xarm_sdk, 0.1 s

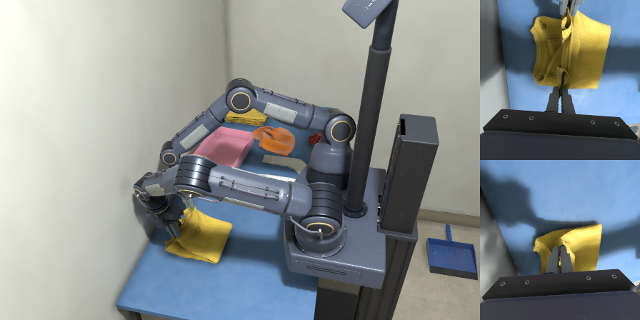R 539 -7 98, -23 7 -97, -97 0 23, 4. L 539 135 98, -23 -9 -97, -97 0 23, 5. Base. Camera 26 1032 1159, 23 -76 -60, -96 -27 -3
right.set_servo_cartesian([539.0, -6.8, 97.8, 166.7, 3.8, -90.9])
right.set_gripper_position(29)
left.set_servo_cartesian([539.0, 134.6, 98.0, 166.4, -5.1, -88.6])
left.set_gripper_position(41)
base.move(0.0, 0.0, 0.0)

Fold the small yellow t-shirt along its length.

right.set_servo_cartesian([546.6, -6.5, 77.6, 167.8, 3.9, -90.8])
right.set_gripper_position(10)
left.set_servo_cartesian([546.2, 134.7, 76.2, 167.6, -4.9, -88.7])
left.set_gripper_position(53)
base.move(0.2, 0.0, 0.0)
